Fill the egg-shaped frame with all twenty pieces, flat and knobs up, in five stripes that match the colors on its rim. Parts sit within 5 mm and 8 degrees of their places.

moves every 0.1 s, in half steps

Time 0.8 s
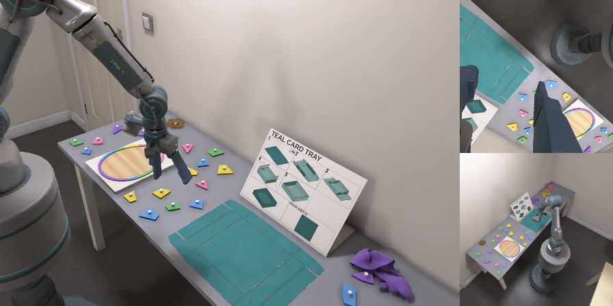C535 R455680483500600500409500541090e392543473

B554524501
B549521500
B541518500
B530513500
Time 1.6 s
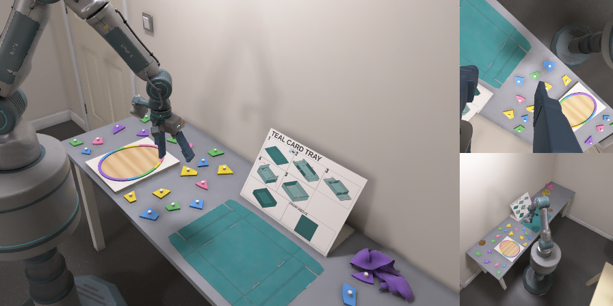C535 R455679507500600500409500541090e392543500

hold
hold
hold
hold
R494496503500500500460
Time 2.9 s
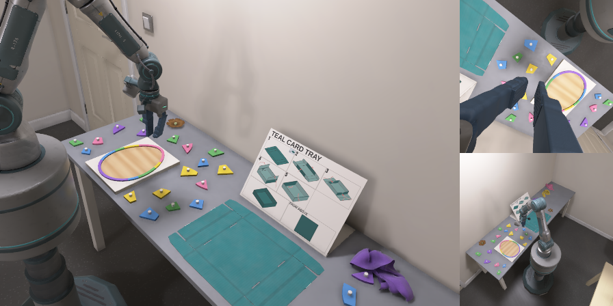C535 R438677539495600502414495551017e384541513

R432488613506512506500
R434486614508512507500
R433486616508512507500
R433486616508512507500
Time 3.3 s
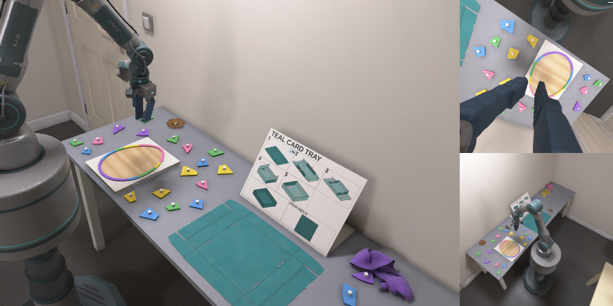C535 R425674564492599506419490558017e378540522

R433486616508512507500
R434488614508512507500
R436488615506512506500
R435486617506512506500
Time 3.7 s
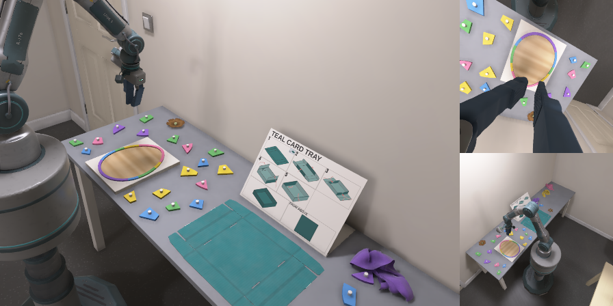C535 R412672589489599510425485565017e373542532

R433486616508510507500
R433488616508510507500
R436486615508512507500
R435486617508512507500
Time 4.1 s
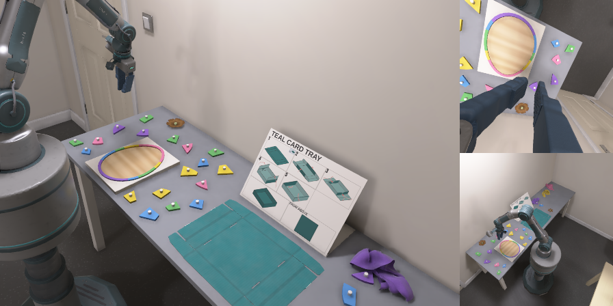C535 R398670615486598514432480570017e369546543

R435486617509512505500
R436488615509512505500
R436488615509512505500
R439488615509512505500
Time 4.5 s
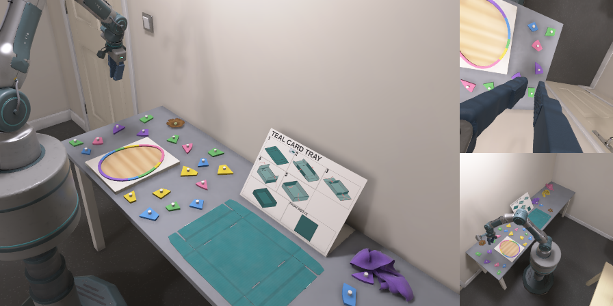C535 R385668640484597520439474575017e365552554

R442486609509512505500
R450488591507510504500
R462490570505508503500
R477492544505504503500
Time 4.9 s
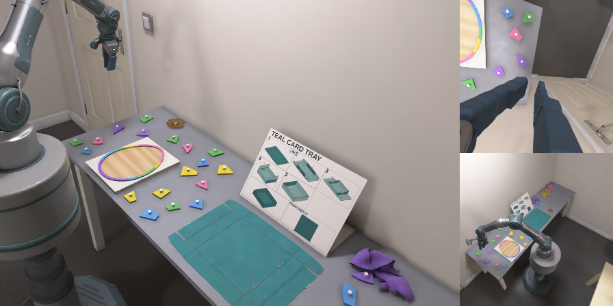C535 R374666660483596524445471578017e361559564

R491496520
R499496506
hold
hold
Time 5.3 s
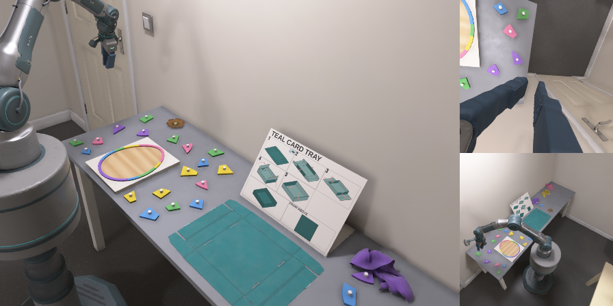C535 R372665664482595526446469578017e360560565

hold
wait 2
R501496494
R501494494
hold
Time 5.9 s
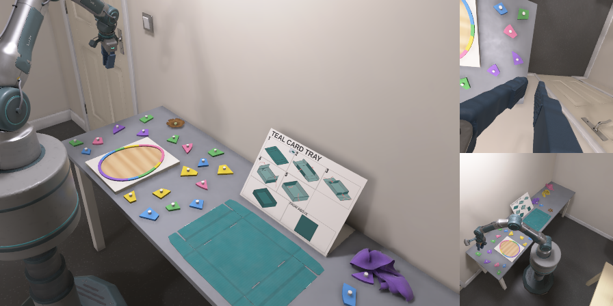C535 R372665663482595526446469578017e360560565

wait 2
R499500497
R499506497e501514505
R499514497e501522505
R499522497e501532505
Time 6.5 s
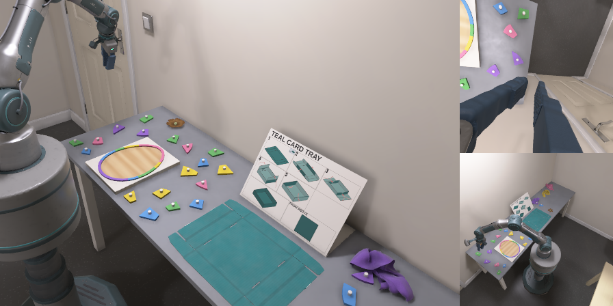C535 R372667663482595526446469578017e360561565

R501530498e502540504
R500538496e501546505
R500544496e501548505
R499548497e502550508
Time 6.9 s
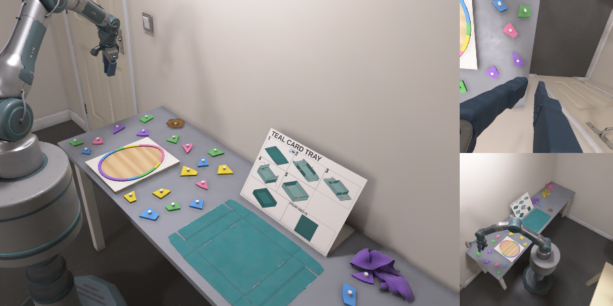C535 R372676663482595526446469578017e360570565

R501546498e502550508
R501540498e501548505
R501538498e502546504
R499538497e501546505
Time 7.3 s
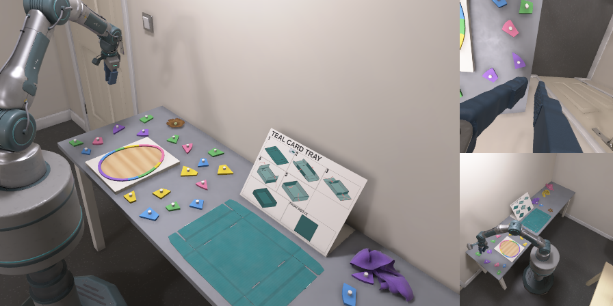C535 R373686663482595526446469578017e360579565

R499536497e501546505
R499538497e501546505
R501536498e501546505
R501536498e502546504
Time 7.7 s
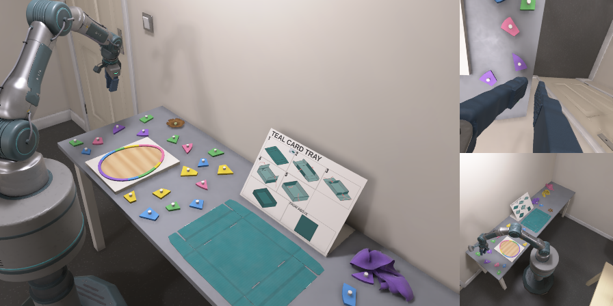C535 R372695663482595526446469578017e360588566

R501538498e502546504
R499538497e501546505
R499538497e501544503
R499536497e501544503
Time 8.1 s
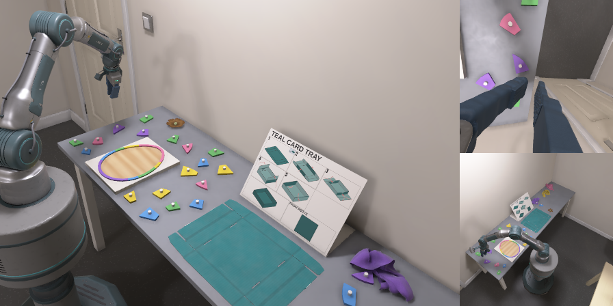C535 R372703663482595526446469578017e360597566

R499538497e502546504
R501540498e501548505
R501538498e502546504
R501536498e501544503
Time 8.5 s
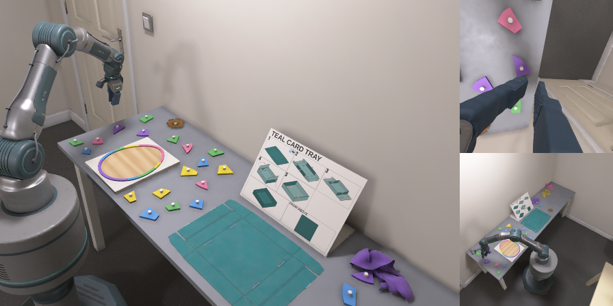C535 R372712663482595526446469578017e361606566

R499536497e501544503
R499538497e501546503
R499540497e502548504
R501540498e502548504
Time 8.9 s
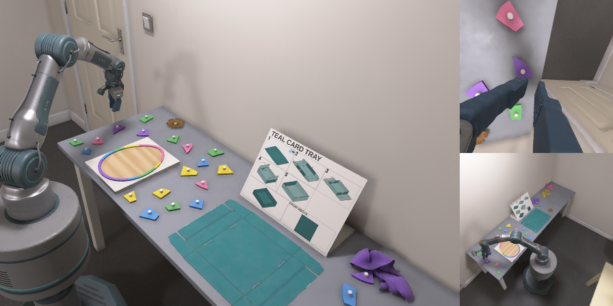C535 R372721663482595526446469578017e360615565

R501540498e501546505
R501536498e501544503
R499536497e501544503
R499534497e501544503
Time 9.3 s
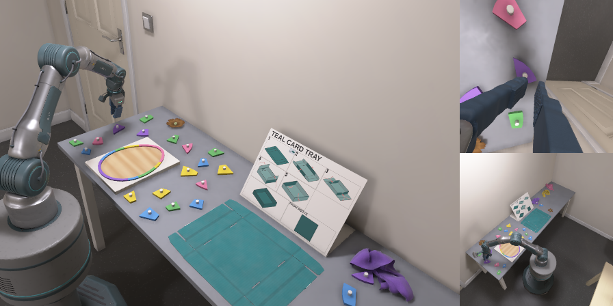C535 R372730663482595526446469578017e360624565

R499530497e500542500
R501522498e500536500
R501512498e501524503
hold
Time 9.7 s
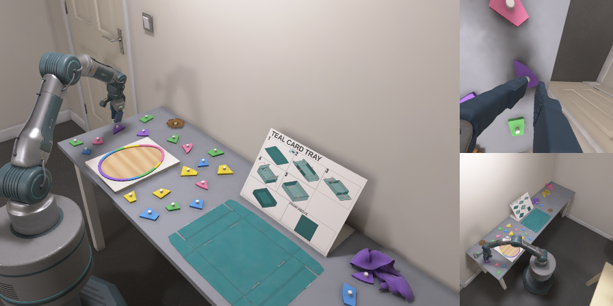C535 R373735663482595526446469578017e360630565

hold
hold
R499500497
hold
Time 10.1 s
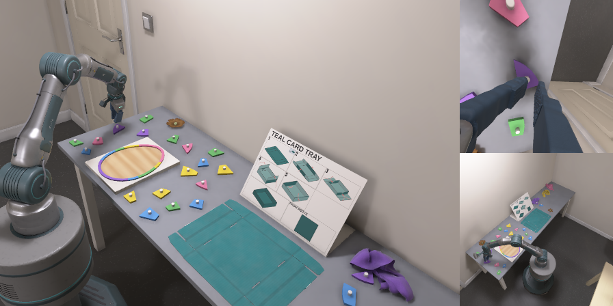C535 R372735663482595526446469578017e360630565

R499500497
R501506498
R500516500
R500524500500502500500
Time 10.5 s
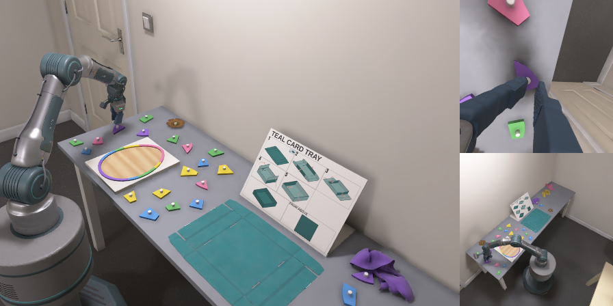C535 R372738663482595526446469578017e361631566

R501530498
R501530498
R501530498
R501524498
